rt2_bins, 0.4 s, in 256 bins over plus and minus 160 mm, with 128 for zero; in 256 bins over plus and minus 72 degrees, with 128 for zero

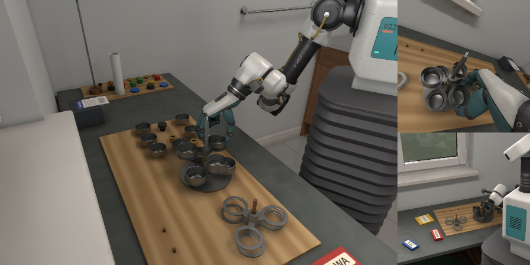R 409 -358 885, 14 10 -99, 58 -81 1, 48, tips 14 15 124, 24 78 125, 6 77 125, -10 43 56, -22 42 51. Base. Camera 1007 -39 1320, -72 -46 -52, -53 85 0

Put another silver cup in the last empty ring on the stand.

0 128 128 127 128 128 128 168 128 126 128 128 129 129 128 129 128 128 128 128 128 128 128 128 128 128
